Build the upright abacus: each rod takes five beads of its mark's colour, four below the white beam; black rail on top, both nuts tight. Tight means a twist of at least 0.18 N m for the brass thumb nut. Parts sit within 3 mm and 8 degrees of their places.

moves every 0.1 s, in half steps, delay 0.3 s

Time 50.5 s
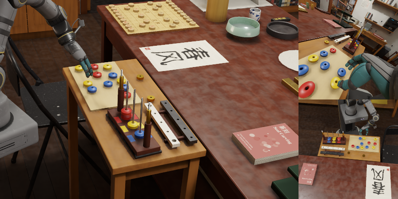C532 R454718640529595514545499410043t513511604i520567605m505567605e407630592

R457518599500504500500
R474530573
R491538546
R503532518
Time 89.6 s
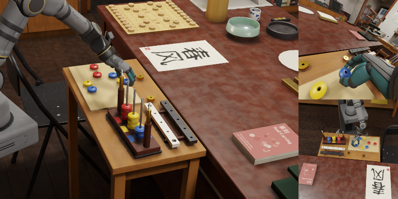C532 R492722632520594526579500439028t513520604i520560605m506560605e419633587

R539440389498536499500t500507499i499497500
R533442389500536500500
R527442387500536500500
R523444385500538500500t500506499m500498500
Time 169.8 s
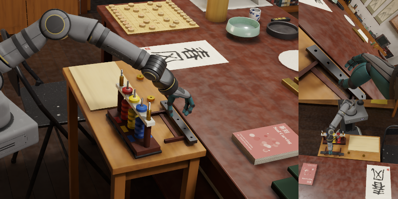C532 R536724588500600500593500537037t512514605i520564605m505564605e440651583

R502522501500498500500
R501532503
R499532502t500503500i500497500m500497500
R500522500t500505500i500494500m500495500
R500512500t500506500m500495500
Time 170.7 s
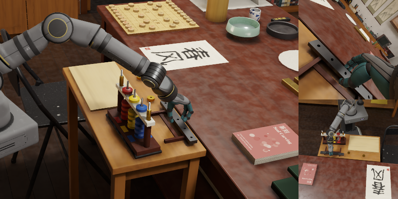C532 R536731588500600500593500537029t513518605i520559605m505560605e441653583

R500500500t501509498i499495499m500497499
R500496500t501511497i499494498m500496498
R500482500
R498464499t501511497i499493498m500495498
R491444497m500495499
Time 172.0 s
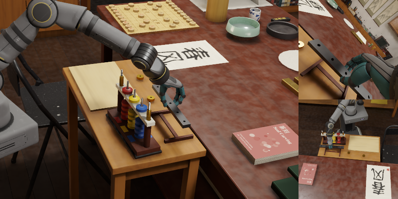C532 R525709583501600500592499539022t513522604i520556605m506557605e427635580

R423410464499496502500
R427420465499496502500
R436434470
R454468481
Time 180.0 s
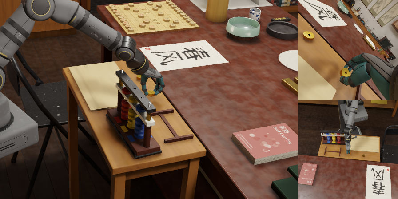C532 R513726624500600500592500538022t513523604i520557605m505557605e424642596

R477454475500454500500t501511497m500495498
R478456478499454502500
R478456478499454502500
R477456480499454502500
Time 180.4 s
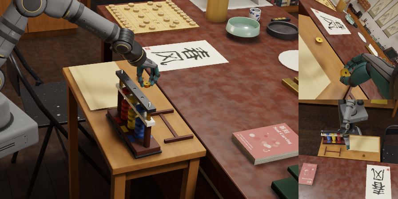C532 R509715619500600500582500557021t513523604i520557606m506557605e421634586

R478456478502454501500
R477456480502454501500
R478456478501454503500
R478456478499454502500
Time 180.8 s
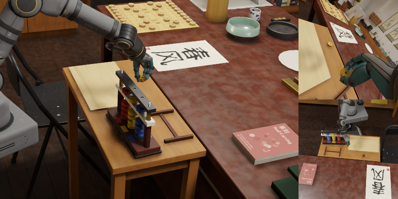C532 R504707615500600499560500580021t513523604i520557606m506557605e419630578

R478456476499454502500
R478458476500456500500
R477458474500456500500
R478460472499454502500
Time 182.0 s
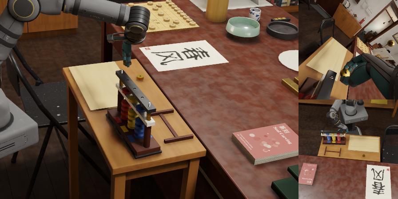C532 R492686600500600500484500599021t513523604i520557606m506557605e421630571

hold
hold
R500500500
hold
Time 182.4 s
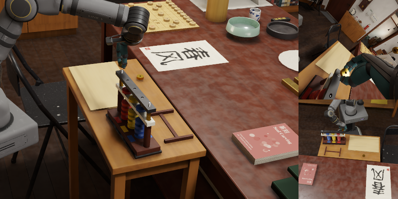C532 R489685595500600500475500597021t513523604i520557606m506557605e421630569

R500502500
R500504500
R500508500
R500512500
R500512500
R500512500
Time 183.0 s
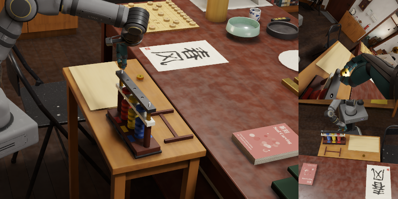C532 R488686595500600500475500597021t513523604i520557606m506557605e421630569

R500512500t500510497i500493498
R500512500
R502512501
hold
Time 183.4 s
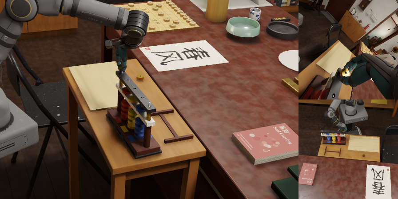C532 R488688595500600500475500597021t513523604i520557606m506557605e421630569

hold
hold
Rt502516496i498492498m499493498
R500502500500504500500t503518494i498491497m499492497
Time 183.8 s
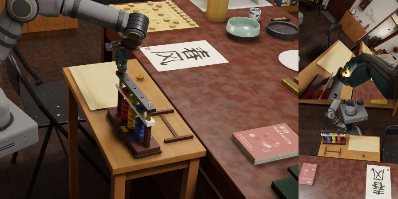C532 R488690595500600500475500597021t512523604i521556605m506557605e421630569

R500500500500518500500
R500500500500538500500t503518494i498490497m500492497
R500500500500562500500
R500500500500580500500
R500500500500592500500
R500500500500596500500
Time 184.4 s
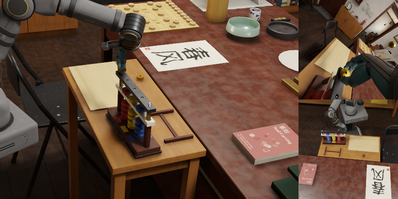C532 R488690595500600500489500599020t512524604i520556605m505556605e419629569

R500500500500596500500
R501498503500596500500
R501498503500596500500
R503498503498596499500
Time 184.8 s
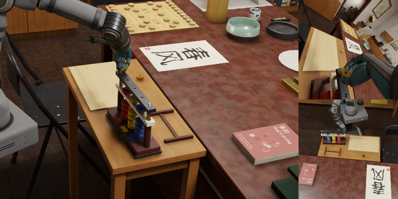C532 R488690595500600500543500590020t512524604i520556605m505556605e406623567

R503498503498594499500
R504498501500594500500
R504498501500594500500
R504498499500596500500
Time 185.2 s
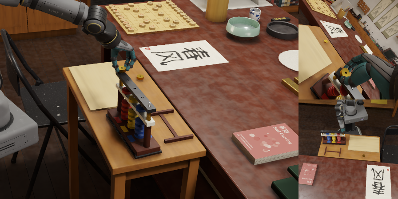C532 R488690595499600500586501551020t512523604i520556605m505556605e395621565

R503498499498596499500
R502498501498598499500
R500500500496598499500
R499500502496598499500
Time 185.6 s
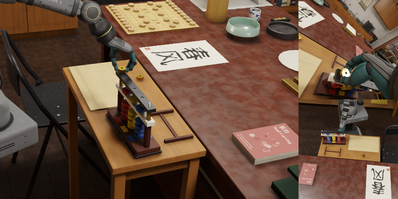C532 R488690595498600501600502496020t512523604i520556605m505556605e392621566

R499500502498598499500
R499502502498598499500
R499502502499598502500
R499502502497596501500
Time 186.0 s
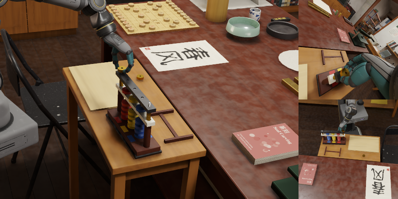C532 R488690595500600500580500441020t512523604i520556605m505556605e398622570

R500502500499584502500
R502502501499562502500t503515496i499492498m500494498
R500502500499516502500t501506499i500497499m500497499
R500502500499466502500t500499500i500501500m500501500
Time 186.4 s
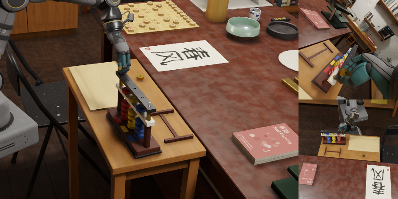C532 R488690596501600500528500404020t512524604i520556605m505556605e413627578

R498500499499420502500t500499500m500501500
R501498498499390502500t500498500i500502500m500502500
R501498498500376500500t500498500i500502500m500502500
R503496499500370500500t500497500i500503500m500504500
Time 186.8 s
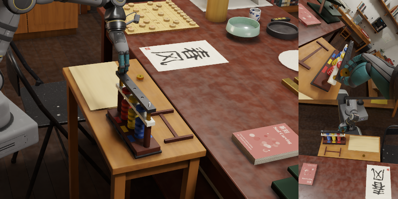C532 R488690596500600500529500404023t513522604i520558605m505557605e414628579

R503496497502374501500m500502500
R505496497502378501500t500498500i500501500
R504496499502388501500t500498500
R506496500503396499500m500501500
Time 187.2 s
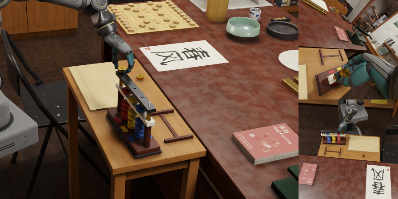C532 R488690595499600500587501450028t512520604i520561605m505560605e400622570

R506496500503404499500
R504498499503404499500
R502498501502404501500
R501500503502396501500
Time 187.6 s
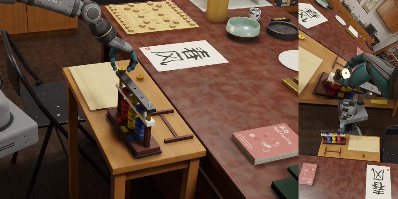C532 R488689595499600500599501516031t512518604i520561605m505561605e392621565

R502500501502386501500
R500500500503376499500
R500500500504370501500
R500502500504376501500
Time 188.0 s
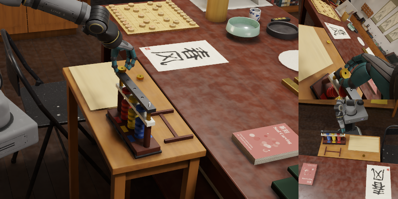C532 R488689595499600499572502570032t512518604i520561605m505562605e396621565

R500502500503392503500
R500502500501418503500
R500502500500452500500
hold
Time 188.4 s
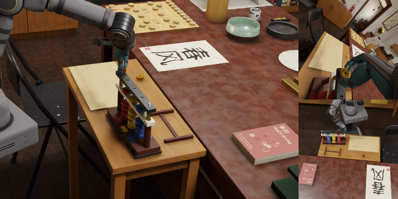C532 R488690595500600500504500600032t512518604i520561605m505562605e412625568

hold
hold
R500498500499502502500t500504500i500496500m500496500
Ri500495500
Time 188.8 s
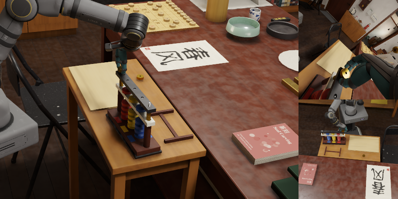C532 R488690595500600500475500597032t512518604i520561605m505562605e421630570

R501498498501504503500t500504500i500495500m500496500
R500498500502506501500t500504500i500496500m500496500
R500498500500518500500t501503500i500499500m500499500
R500498500498536499500t501509498i499495499m500496499
R500500500500560500500t502516495i499492497m500493497
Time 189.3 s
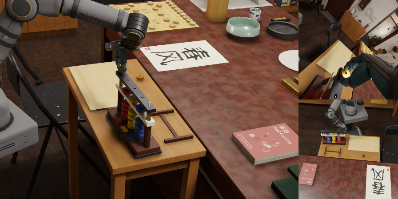C532 R488690595499600500476500597025t512520604i520557605m505558605e421630570

R498500499500580500500t502518494i499492497m500492497
R500498500500592500500t502516496i499492498
R500498500498596499500t502512497i499493499m499493498
R502496501500596500500t502513496i499492498
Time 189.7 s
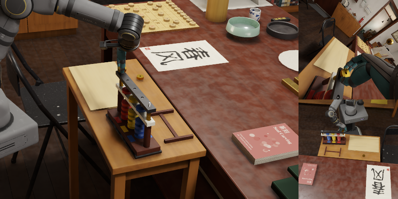C532 R488690595499600500495500600022t512522604i520556605m506557605e416627569

R501496503500596500500t502513497i498493498
R503496503500596500500t503515496i498492498m500492497
R503496503498596499500t502513497i498493498m500493498
R504496501498596499500t503515496i499492498m500492498
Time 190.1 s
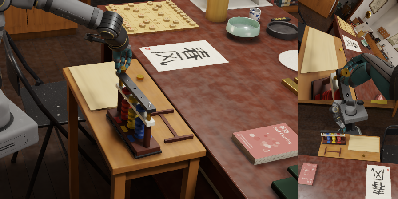C532 R488690595499600500550501586021t512523604i521555605m505557605e402622567

R504496499500596500500t502513496i499493498m500493498
R505496497500598500500t502515496i499492498
R503496497500598500500t502516495m499492497
R503498499499598497500
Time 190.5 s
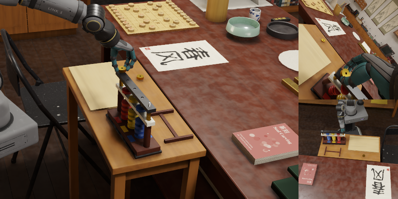C532 R488690596499600499590502544021t512523604i520555605m505556605e393621565

R501498498499598497500t502515496m499493497
R501498498498598499500t502514496i499493498
R498500499498598499500t501509498i499495499m500496499
R498500499498598499500
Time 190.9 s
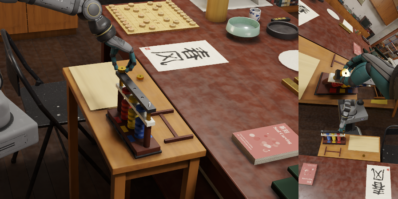C532 R488690596499600500598501479021t513523604i520555605m505556605e394621567

R498500499498598499500
R500500500500596500500t500509498m500495498
R500500500499594502500
R500500500499580502500t500508498i499495498m500496498
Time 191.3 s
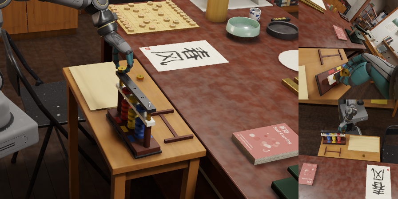C532 R488690596499600500574501433021t513522604i521556606m505557605e402623572

R500500500497556501500t500506499i499496499m500497499
R498500499500508500500t500502500i500499500m500499500
R498500499500462500500t501500500i500501500m500501500
R498498499502416501500t501499500i500502500
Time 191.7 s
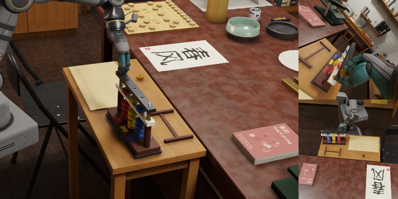C532 R488690596499600500526501403021t513522605i521555606m505557605e414628579

R499498497500388500500t500498500i500502500m500502500
R501496498501374498500t499497500i500502500m500503500
R501496498501370498500t500496500i500505500m500505500
R503496499502374501500t500497500i499504500m500503500
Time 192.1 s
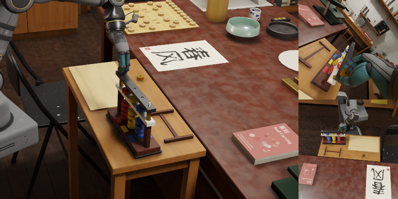C532 R488690596499600500537501407024t513521605i521558606m505558605e411627578

R503498499502378501500i499502500m500501500
R504496499502386501500
R506496500503396499500
R506496500503402499500
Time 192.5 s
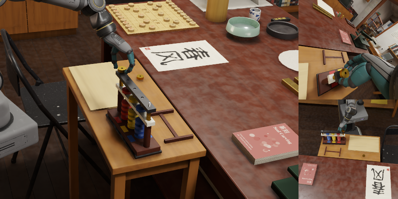C532 R488689595499600500592501460032t513517605i521562606m505562605e396621568

R504498499503402499500
R502500501503400499500
R501500503503394499500
R501500503504384501500
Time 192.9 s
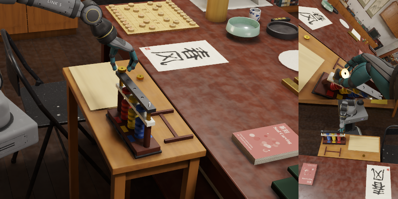C532 R488689595498600499597502525033t513517605i520562606m505562605e392621565

R500500500504374501500
R501502498504370501500
R499504497504378501500
R500504500502396501500
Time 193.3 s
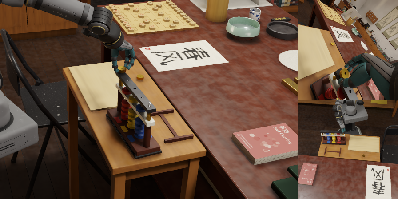C532 R488689595499600499563501578033t513517605i520562606m505562605e399622566

R500502500502426501500
R500500500500460500500
R501500498499486502500
R500500500
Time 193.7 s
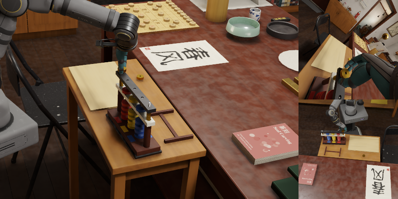C532 R488690595500600500493500600033t513517605i520562606m505562605e416627569

hold
hold
R499500502t500506500i500493500m500495500
R501500503501502498500
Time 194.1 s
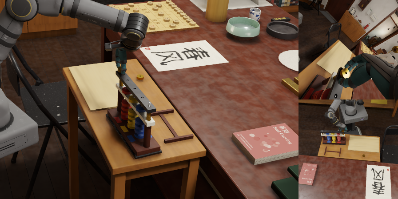C532 R488690595499600500476500597033t513517605i520562606m505562605e421630570

Rt500506500i500493500m500495500
R501500503501506498500t500503499i500497499m500499499
R500500500500518500500t500509498i500496499m500497499
R500500500500536500500t501515496i499493498m500494498
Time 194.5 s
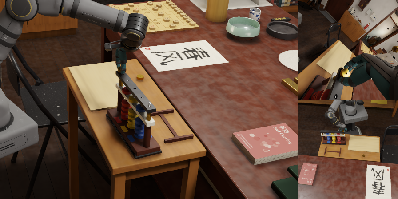C532 R488690595500600500476500597024t513521605i520557606m505558605e421630570

R500500500500560500500t501518495i499492498m500493498
R500500500500580500500i499492497m500493497
R499498502500592500500t502518494i498491497m500492497
R501498503500596500500t502517495
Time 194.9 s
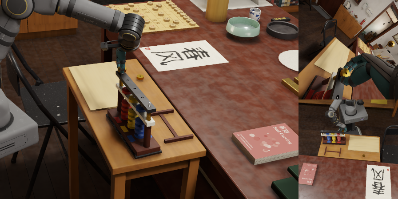C532 R488690595500600500490500600021t513522605i520555606m505556605e418628570

R501496503500596500500
R503496503500596500500
R503496503500596500500
R503496503500596500500
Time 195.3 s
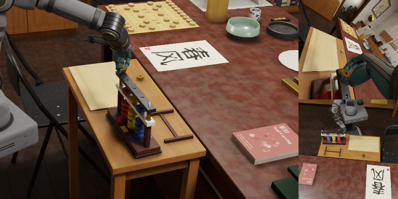C532 R488690595500600500544500590020t512523604i520554605m506556605e406623568

R504496501500596500500
R504496499500596500500t503516495i499492498
R504496499500596500500
R504496499499596497500
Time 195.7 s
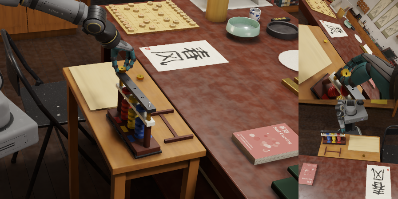C532 R488690596499600500587501550020t512523604i520554605m506556605e394621565

R503496499499598497500t503515496i499493498m499493498
R501498498499598497500
R500498500498598499500t503514496
R500500500498598499500
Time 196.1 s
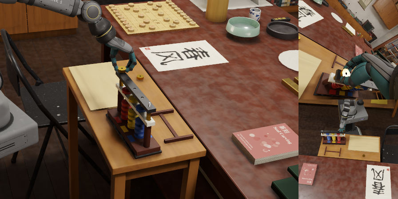C532 R488690596499600501600501494020t512523604i520554605m506556605e392621565

R500500500499598502500t503513496
R498500499499598502500m500494498
R497500501499598502500t503512497i499493498
R499500502497594501500
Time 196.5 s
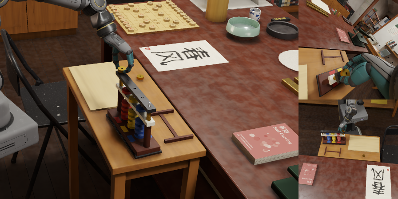C532 R488690596500600501579500439020t513523604i520555605m505556605e399622570

R500500500499580502500t502513496i498492498m500493497
R500500500499558502500t501510497i499494498m500494498
R499500502499510502500t500503499i500498499m500498499
R497500501500462500500t500499500i500501500m500501500
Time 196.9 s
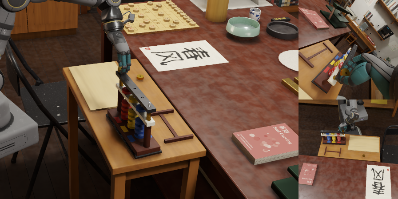C532 R488690596500600500532500405020t514523604i521555605m505557605e411626577

R497498501500416500500t500499500m500501500
R498498499500388500500t500498500i500501500m500502500
R501496498500374500500t500498500i500502500m500502500
R501496498500370500500t500495500i500505500m500504500
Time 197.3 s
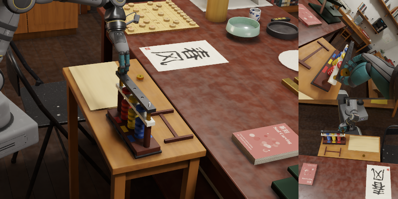C532 R488690596500600500531500405023t514522604i521557606m505558605e414628580

R503496497500374500500t499496500m500504500
R505498497500380500500i499502500m500501500
R504496499502388501500
R504496499502398501500
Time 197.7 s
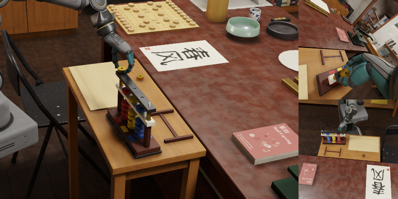C532 R488690596500600500588500452030t514519604i521561606m505561605e399622570

R504496499502404501500
R504498499503408499500
R504500501503406499500
R501500503503400499500
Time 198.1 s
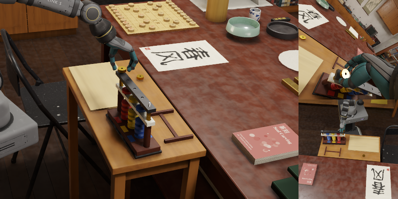C532 R488689596499600499597501525032t513517604i520562606m505562605e392621565

R500502500500386500500
R500502500502376501500
R498502499502370501500
R501502498502376501500
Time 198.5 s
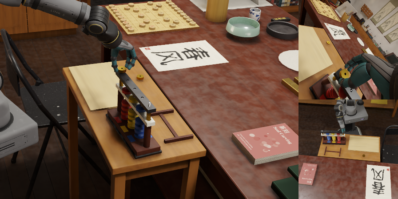C532 R488689596500600500572501570032t513517604i520562606m505562605e396621565

R499504497502392501500
R501504498501418503500
R500502500501452503500
hold
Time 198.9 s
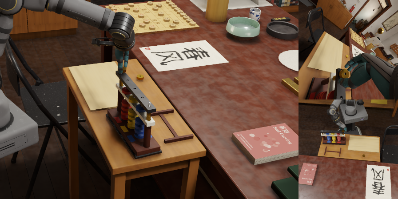C532 R488689595501600500504500600032t513517604i520562606m505562605e412625569

hold
hold
R498500499498502499500t499505500i500494500m500495500
hold
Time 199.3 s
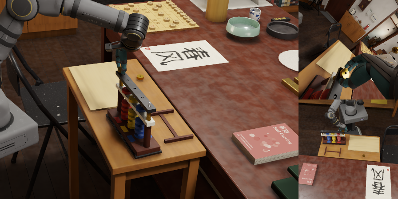C532 R488690595500600501475499597032t513517604i520562606m505562605e421630571

R498500499498504499500t500505500i500493500m500495500
R500500500499506502500t500504500m500496500
R502500501499518502500t501506499i500496499m500497499
R501500498500536500500t501513496i499494497m500494497
R500500500500560500500t502518494i499492497m500492496
